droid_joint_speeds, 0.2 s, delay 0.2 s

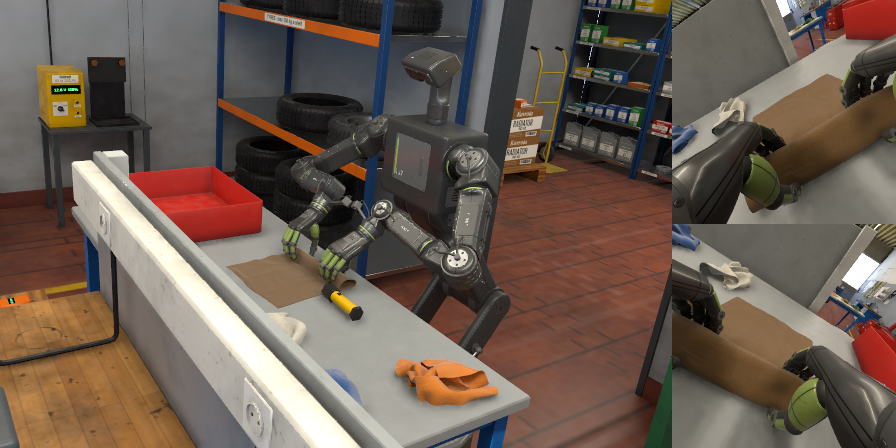R joints 42 42 -71 130 13 -77 77, 409 -76 871, 12 19 -97, 99 9 14, 49, tips 15 15 124, 21 79 125, 4 80 125, -12 78 122, -28 78 110. L joints 43 38 -75 133 7 -91 89, 392 71 872, 14 -17 -98, -99 -8 -13, 48, tips 15 -16 125, 21 -79 126, 4 -79 125, -12 -78 122, -28 -80 109. Torso joints 431. Base. Camera 1341 1493 1670, -52 -78 -36, -85 53 8

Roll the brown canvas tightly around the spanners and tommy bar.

[0.07, -0.03, 0.05, -0.08, 0.24, -0.03, -0.07, 0.72, 0.000, 0.006, -0.001, -0.004, -0.008, -0.001, 0.000, -0.005, -0.001, -0.001, -0.008, 0.001, 0.000, -0.006, 0.000, 0.05, -0.01, 0.10, -0.05, 0.26, 0.00, -0.06, 0.74, 0.003, -0.062, -0.015, 0.000, 0.037, -0.007, 0.001, 0.021, -0.004, 0.000, 0.005, 0.000, 0.000, 0.007, 0.000, -0.001, 0.000, 0.000, 0.00]
